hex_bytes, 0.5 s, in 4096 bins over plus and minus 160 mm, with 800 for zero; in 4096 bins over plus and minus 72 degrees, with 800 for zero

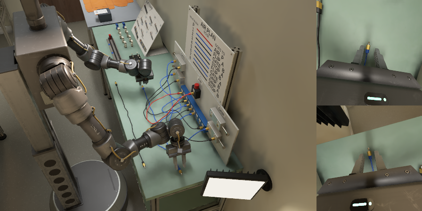R 106 1125 705, 12 92 -38, -95 0 -31, 30. L -99 1125 1328, -12 91 39, 96 0 29, 30. Base. Camera 1177, 0 71 70, 100 0 0

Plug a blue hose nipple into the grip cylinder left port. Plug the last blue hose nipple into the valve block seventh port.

7C98008657FF80D7F5C517C77FC85E8088007F0C51800800800
